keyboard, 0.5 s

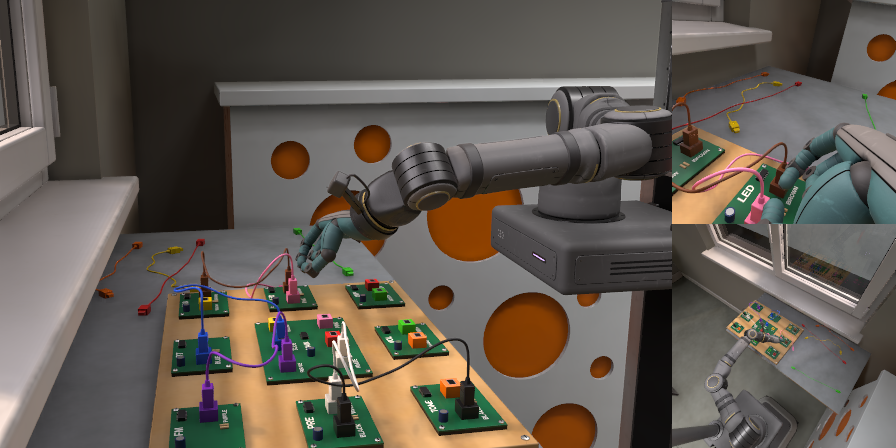R -46 272 929, -59 80 -11, -25 -5 97, 7, tips 17 26 89, 16 52 91, 5 38 53. Base. Camera 1133, 0 22 98, 100 1 0

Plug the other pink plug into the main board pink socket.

> d4 r6 w1 thumb -2 -1 1 index -1 1 0 middle 0 -1 9
